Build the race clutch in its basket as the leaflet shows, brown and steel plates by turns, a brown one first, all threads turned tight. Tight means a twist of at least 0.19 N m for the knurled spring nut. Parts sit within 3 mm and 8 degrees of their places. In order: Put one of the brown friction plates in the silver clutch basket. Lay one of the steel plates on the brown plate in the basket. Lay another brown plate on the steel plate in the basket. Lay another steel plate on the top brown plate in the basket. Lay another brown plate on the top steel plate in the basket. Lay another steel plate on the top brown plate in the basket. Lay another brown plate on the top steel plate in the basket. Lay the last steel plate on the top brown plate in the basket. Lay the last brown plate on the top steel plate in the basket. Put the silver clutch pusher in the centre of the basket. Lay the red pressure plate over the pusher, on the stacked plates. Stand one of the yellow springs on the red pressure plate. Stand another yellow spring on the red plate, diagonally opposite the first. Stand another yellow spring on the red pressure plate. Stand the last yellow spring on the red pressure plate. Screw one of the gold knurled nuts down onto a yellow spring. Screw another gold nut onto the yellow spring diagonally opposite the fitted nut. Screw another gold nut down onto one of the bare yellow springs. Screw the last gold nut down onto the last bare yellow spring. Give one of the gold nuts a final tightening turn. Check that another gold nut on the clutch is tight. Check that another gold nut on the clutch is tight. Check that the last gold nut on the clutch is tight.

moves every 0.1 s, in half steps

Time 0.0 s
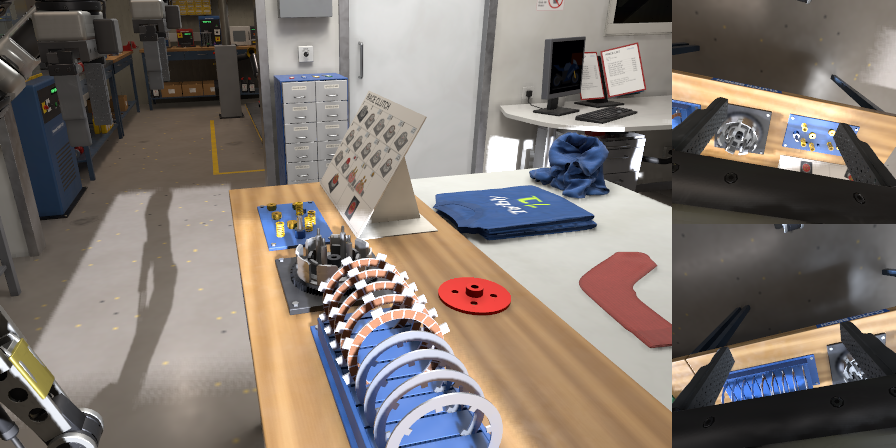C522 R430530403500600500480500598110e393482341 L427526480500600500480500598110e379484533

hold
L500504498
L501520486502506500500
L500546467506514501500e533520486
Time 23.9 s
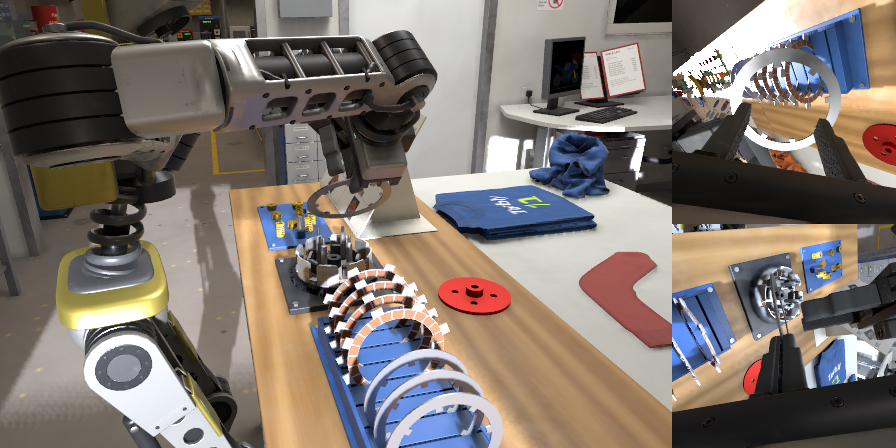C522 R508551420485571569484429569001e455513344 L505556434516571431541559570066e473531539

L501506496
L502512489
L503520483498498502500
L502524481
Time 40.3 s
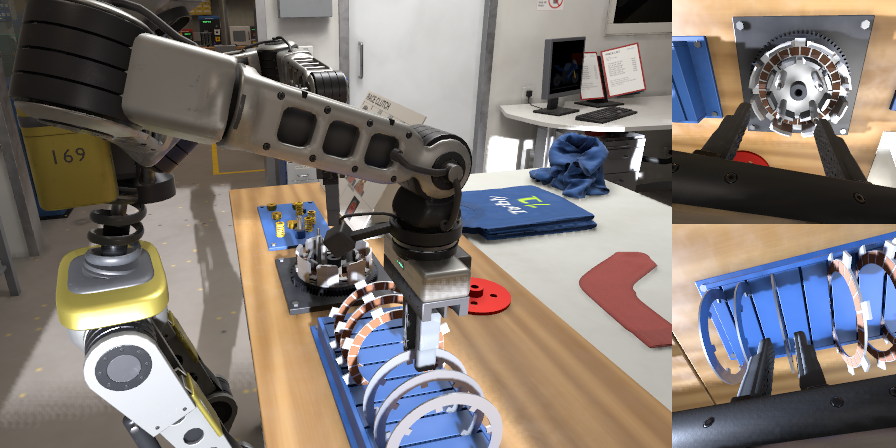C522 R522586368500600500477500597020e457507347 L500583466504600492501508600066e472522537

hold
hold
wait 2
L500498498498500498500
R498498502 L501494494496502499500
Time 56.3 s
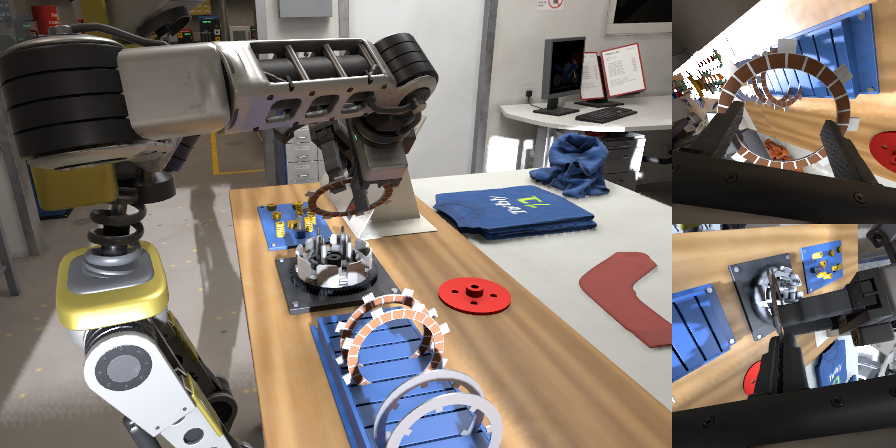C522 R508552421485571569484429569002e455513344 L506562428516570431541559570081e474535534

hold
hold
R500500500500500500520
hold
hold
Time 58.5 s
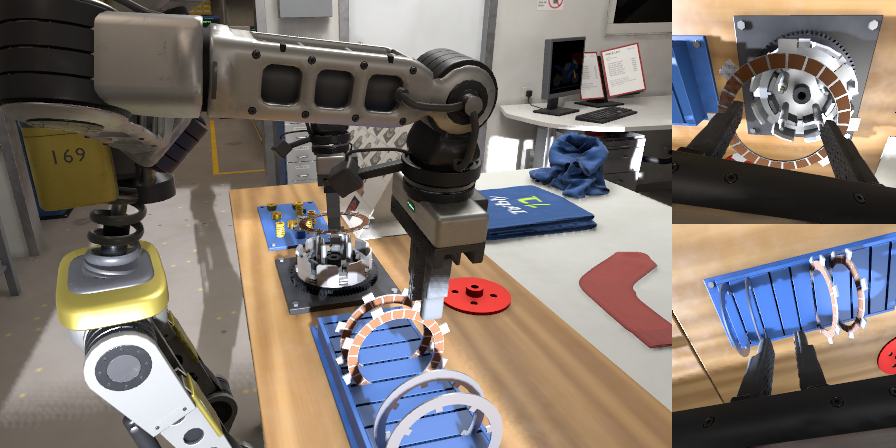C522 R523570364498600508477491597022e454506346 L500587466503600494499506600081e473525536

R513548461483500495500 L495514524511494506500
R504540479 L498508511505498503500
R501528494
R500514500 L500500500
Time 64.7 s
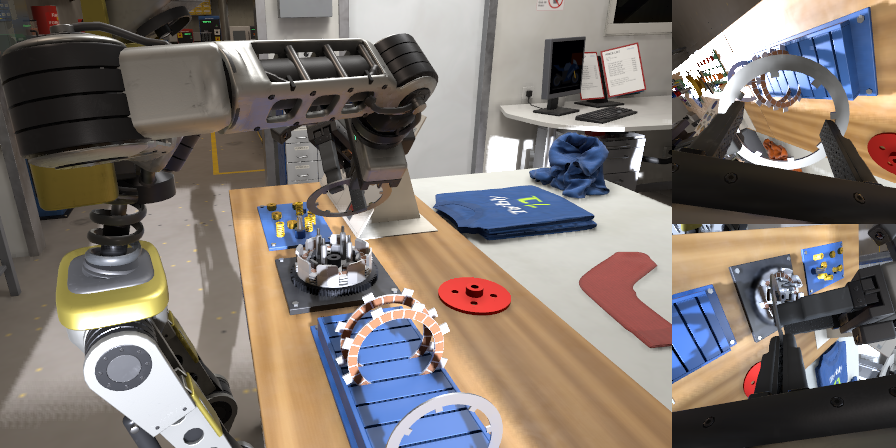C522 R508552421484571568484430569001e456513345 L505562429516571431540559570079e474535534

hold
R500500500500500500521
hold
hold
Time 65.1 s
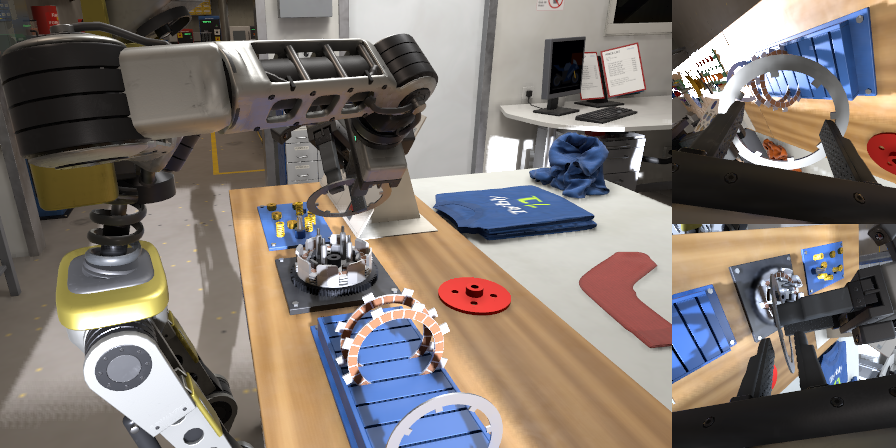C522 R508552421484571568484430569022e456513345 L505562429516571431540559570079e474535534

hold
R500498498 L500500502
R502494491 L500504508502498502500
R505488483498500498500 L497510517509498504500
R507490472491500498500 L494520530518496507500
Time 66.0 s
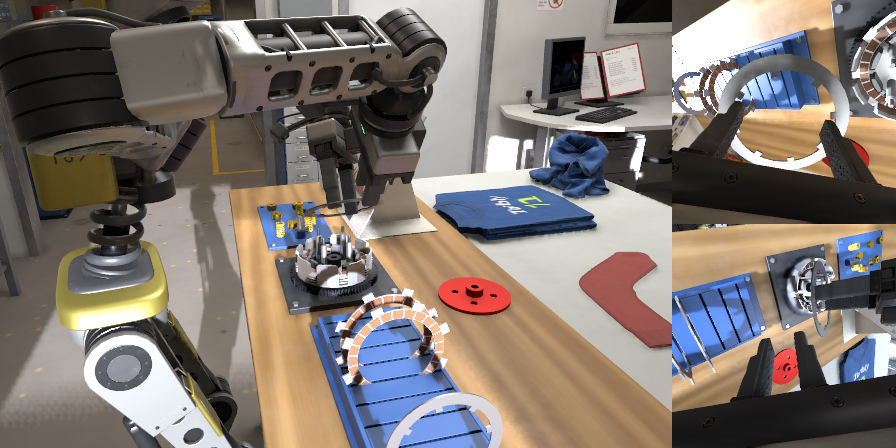C522 R511554410488585552481447582022e455511345 L503571443513587452530542586079e473531537

R511532463465500491500 L489538557533494512500
R511532463465500491500e505480507 L489538559533494512500
R511534465466500493500e508478509 L491538559531492510500
R511534465466500493500e512484508 L491538559531492510500
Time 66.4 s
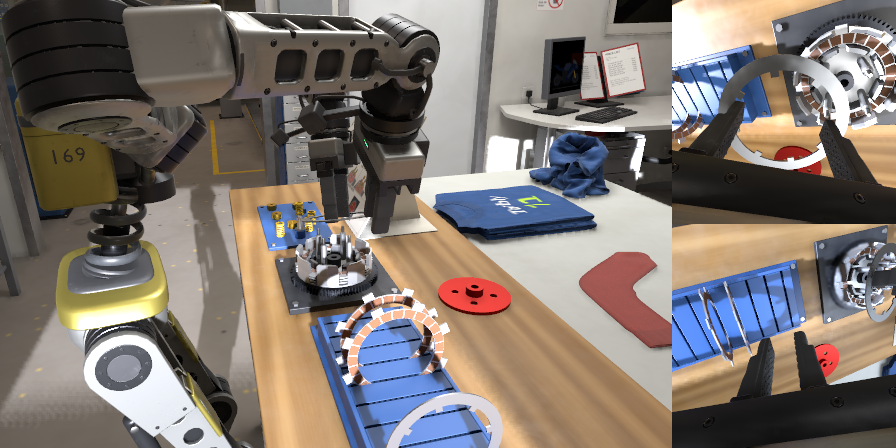C522 R513561402493596528478471593022e457507347 L501580456507597475522523595079e473527538

R511532465466500493500 L491538559531492510500
R511534465468500492500 L490534553529494511500
R510538469470500492500 L491530549526494509500
R507544476476500495500 L495522536520496506500
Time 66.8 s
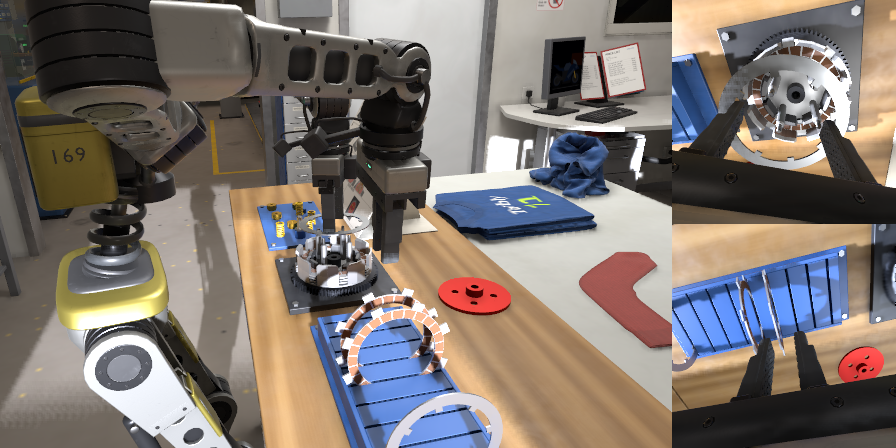C522 R516569395499600505477495597022e460504348 L499587467501600496517504599079e473526537

R505546485485500497500 L496514521513498504500
R502540491 L498506509
R502530498498500498500 L499502504
R500516500
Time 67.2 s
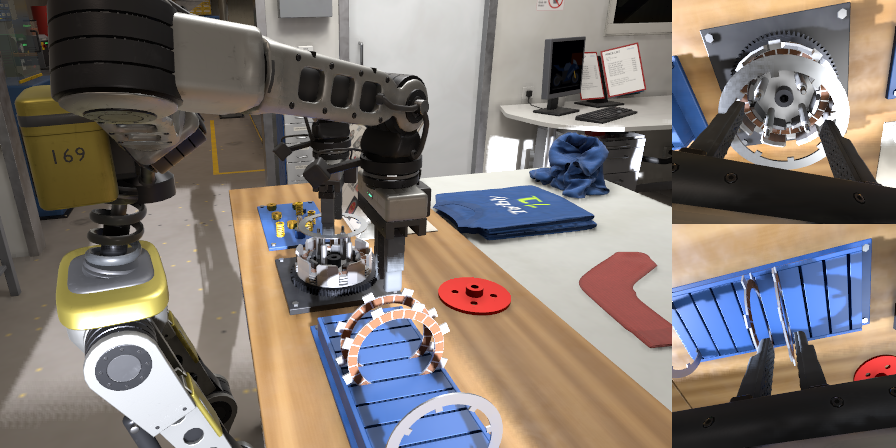C522 R516577394500600500477500597022e462505348 L499589469500600499516501599079e473526537

hold
hold
hold
R500506500 L500510498
R500514500 L500522498
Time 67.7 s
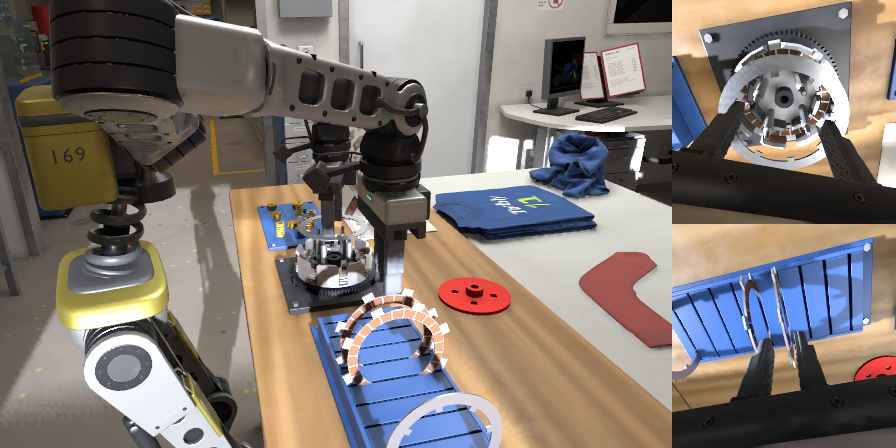C522 R516578394500600500477500597022e463505348 L499590469500600499516501599079e473526537

R500524502 L500534498500500502500
R500528502 L500544500
R502524502 L502544500502500500500
R500518502 L500538500
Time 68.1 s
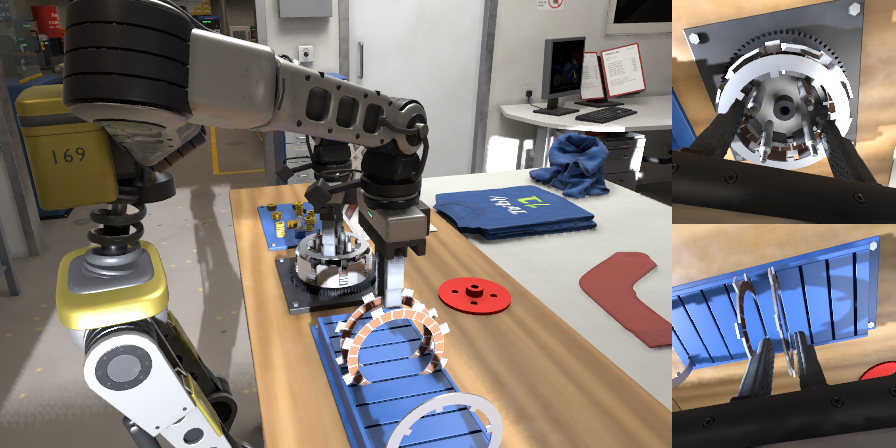C522 R517583394500600500477500597022e465507348 L499599469500600500516500599079e473531535

L500526500
R500502500 L500514500
hold
hold
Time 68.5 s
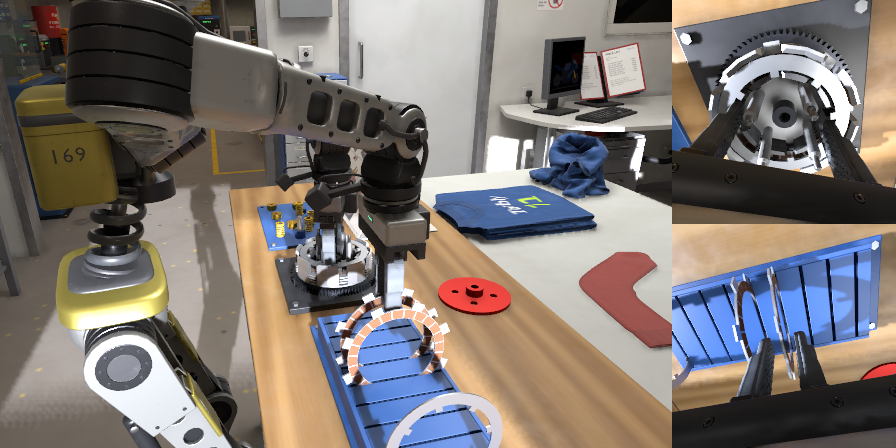C522 R517584394500600500477500597022e465507348 L499602469500600500516500599079e474533535

R500500500500500500478 L500500500500500500495
hold
hold
hold
L500498500
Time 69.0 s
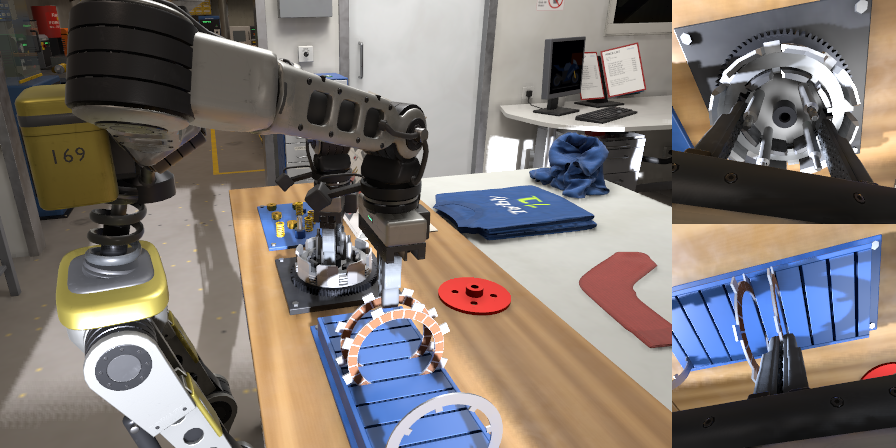C522 R517584394500600500477500597002e465507348 L499602469500600500516500599074e474533535

L500490500
R500498500 L500478500
R500494500 L500460500
R500488500 L500444498498500500500
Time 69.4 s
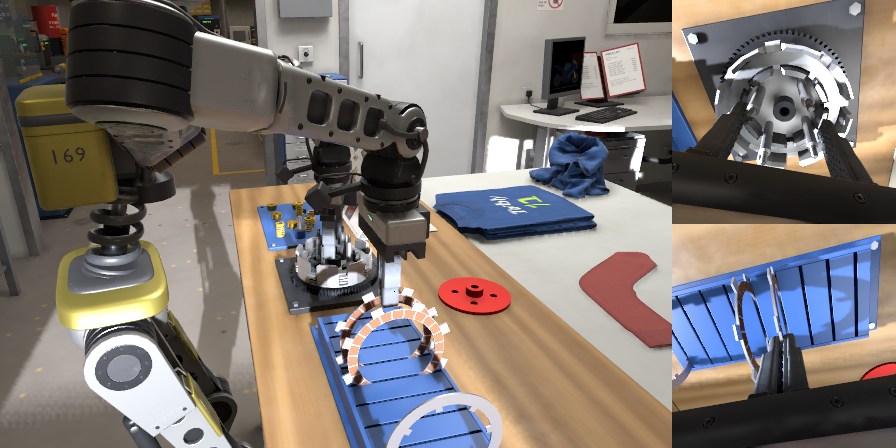C522 R517583394500600500477500597002e465507348 L499597469500600500516500599074e473530535

R500476500 L503436493496500499500
R500466500 L503436485491502498500
R500452500502500502500 L503444475485504495500
R500442502504500501500 L505452466480506492500
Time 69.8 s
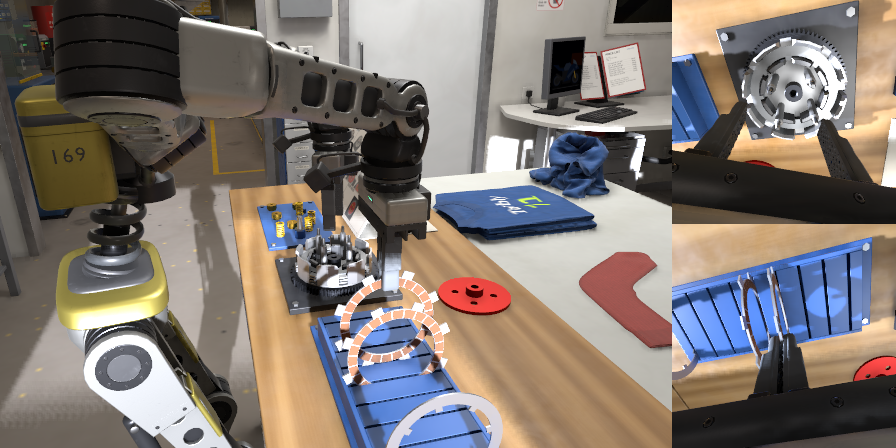C522 R517576394500600501477499597002e463506348 L500584466502600493518506598074e473525537

R497436507511500502500 L506460460476506493500
R494436511519500504500 L508464458474506491492e496496511
R491440516526500507500 L507464456472506491500
R488448523532500508500 L507462456472506491500
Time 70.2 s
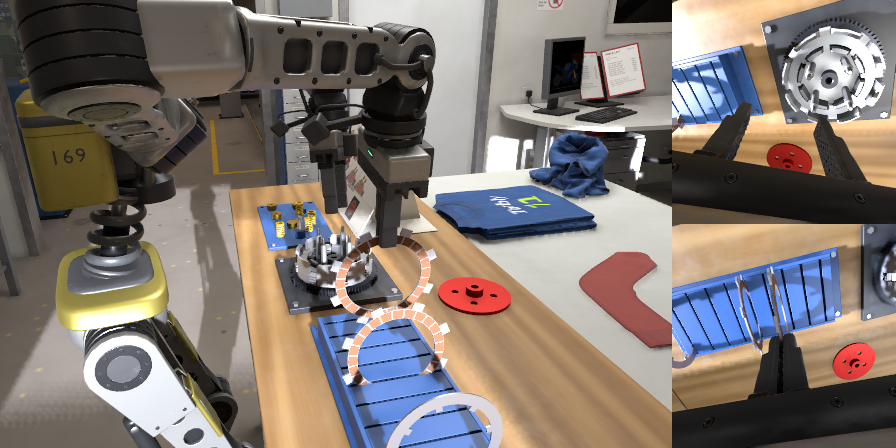C522 R515562396497599514478486596002e458505348 L501575457508596474523523594066e472524539

R488460531534500507500 L507466456474506491500
R487472539534500507500 L507466456474508491500
R487480546533500510500 L509464453472508491500
R486486550533500510500 L509464455471506489500
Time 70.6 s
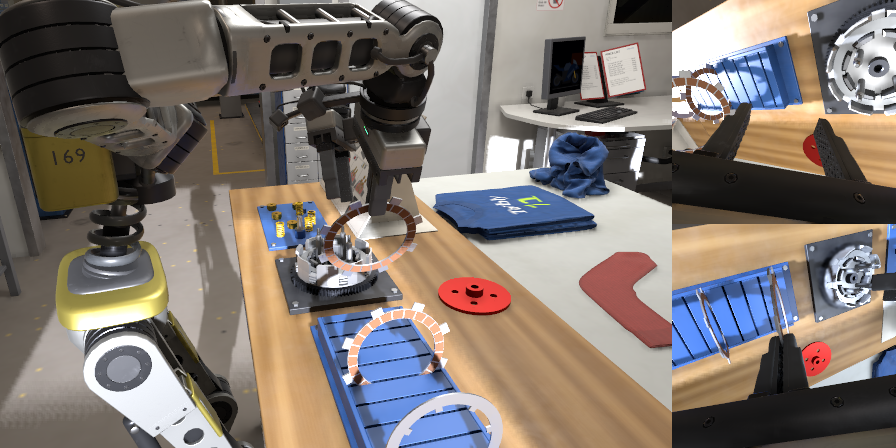C522 R512555404491592538479461590002e456508346 L503567447512588455530540586066e472527539

R486488552534500507500 L507464456473506489500
R486488552534500507500 L506464458474506491500
R485490548532500508500 L506468460476506493500
R486492544530500506500 L507474466478504494500
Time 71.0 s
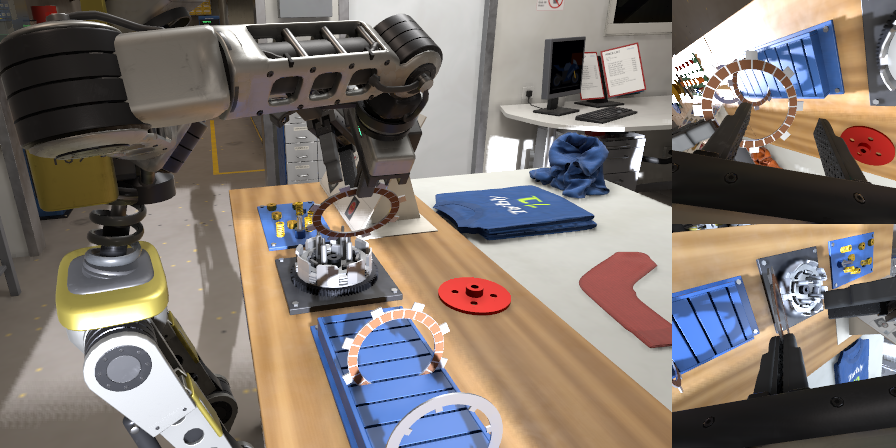C522 R509553416486579560482438577002e455511345 L504559438515577438537554576066e472530539

R490492533522500506500 L505480474485504495500
R494494522513500504500 L503488485491502496500
R498498511 L501494494
R498500502502500500500 L500498498498500500500
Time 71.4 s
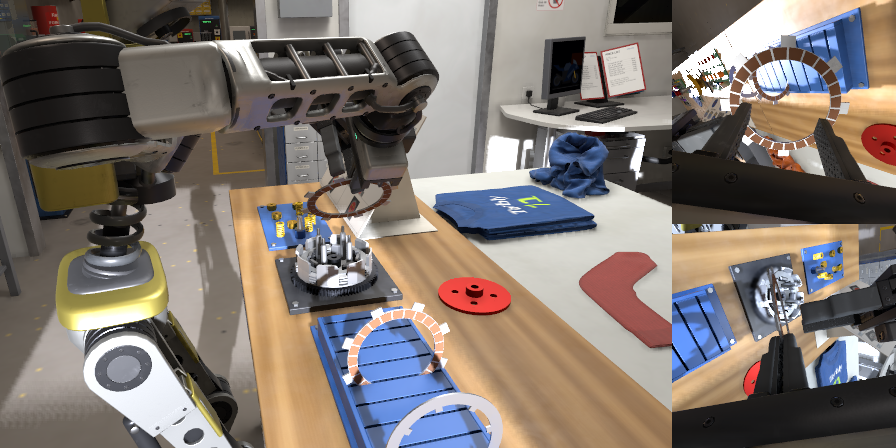C522 R508552421484571569484430569002e456513345 L505557434516571432540559570066e473532538

hold
hold
L499506496
L500514492
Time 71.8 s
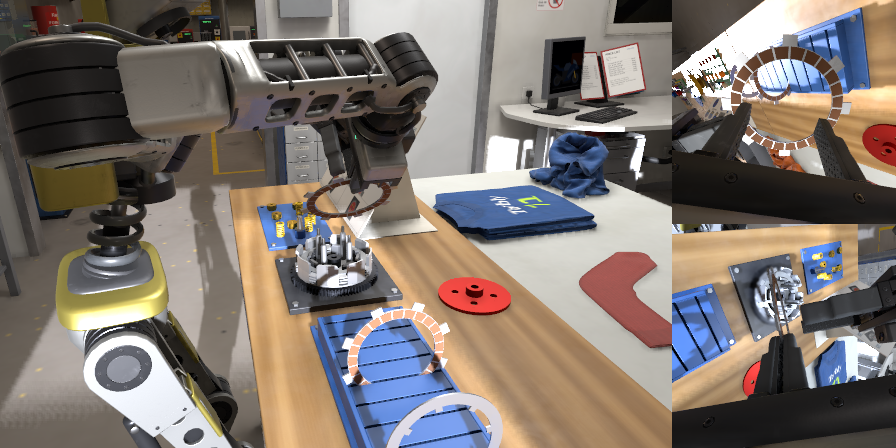C522 R508552421484571569484429569002e455513345 L505557433516571431540559570066e473533538

L501522485500500498500
L500524482
L501522484
L502514489
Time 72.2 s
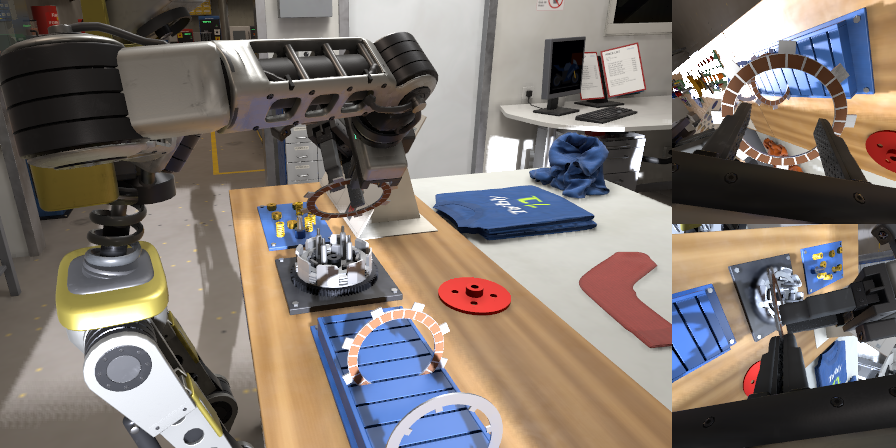C522 R508552421484571569484430569002e455513345 L505562430517571431541559570066e473535535

L501508496
L500504498500502500517
hold
L500498500500500500500
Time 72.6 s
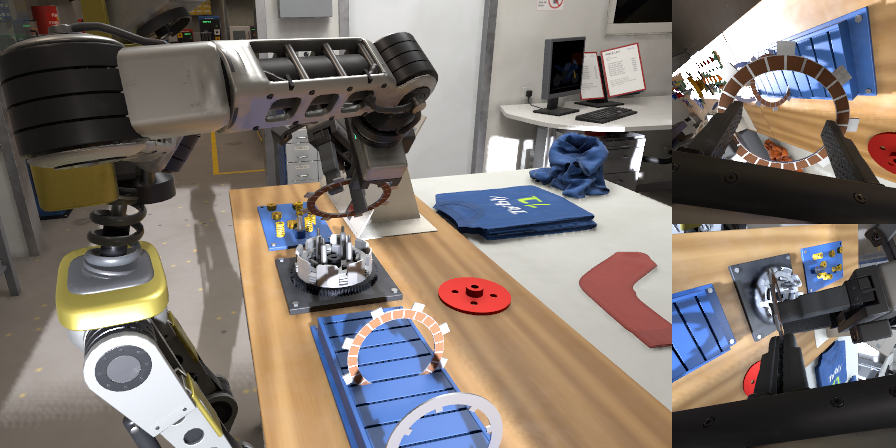C522 R508552421484571569484430569002e455513345 L505562429516570431541559570081e474535535

R500500500
R500500500500500500520
L500500500
hold
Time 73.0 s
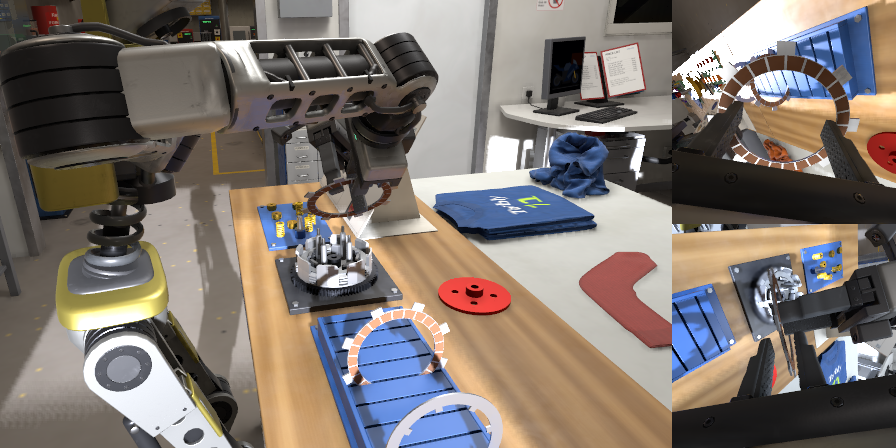C522 R508552421484571569484429569022e455513345 L506562429516571431541559570081e474535535

hold
R502498498 L500500502
R504494489 L500506508504498501500
R507488474496500501500 L497512517509496504500
R513492451489500498500 L494520532516492507500
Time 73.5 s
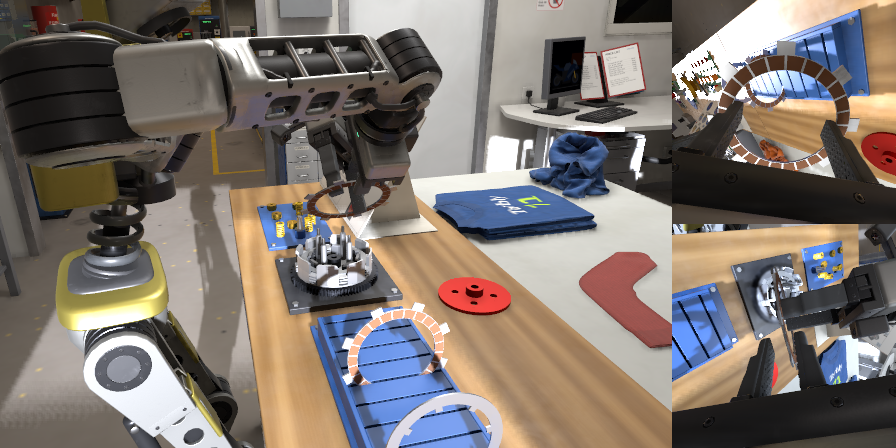C522 R509550418484572568484430570022e455513345 L505564431516573434539557572081e473534535

R518500427483500495500 L493528544522488510500
R523516412475500495500 L492534553527486513500
R526530405468500494500 L491538555529484514500
R527536403466500493500 L493536556531484514500
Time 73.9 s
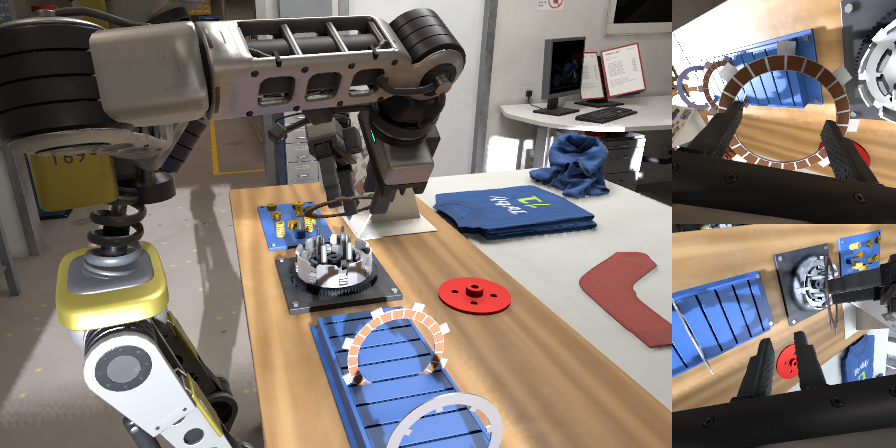C522 R513553400487583554482444581022e453510345 L503571442515586450526545585081e473530537

R527536401468500492500 L491536559531484514500
R527538401468500492500e501482506 L491536557529486513500
R527538401466500493500 L491538557529486513500
R527536401466500493500 L491538557529484514500
